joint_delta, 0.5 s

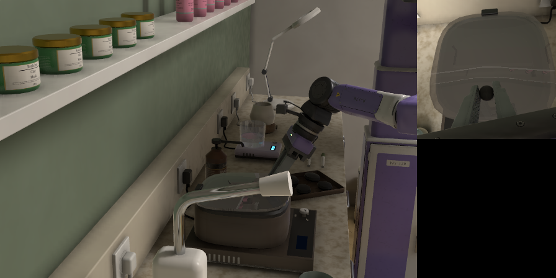R joints 16 83 96 120 125 73 118, 480 -528 179, 12 -49 -87, -98 -21 -1, 23. Torso joints 512. Camera 1776 -414 717, -93 -20 -31, -21 98 0

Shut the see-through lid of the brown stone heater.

R495479510502525495499477
